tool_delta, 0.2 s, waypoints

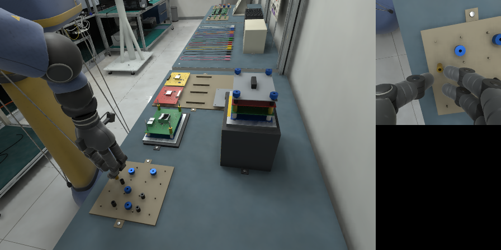R -275 476 408, -1 100 0, 90 1 -43, 13, tips 0 -18 176, 15 17 178, -15 16 178. Base. Camera 538, -4 62 78, 100 7 0

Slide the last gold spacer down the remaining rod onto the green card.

R502502525500500500499t500500500i500501501m500500500 B500500500
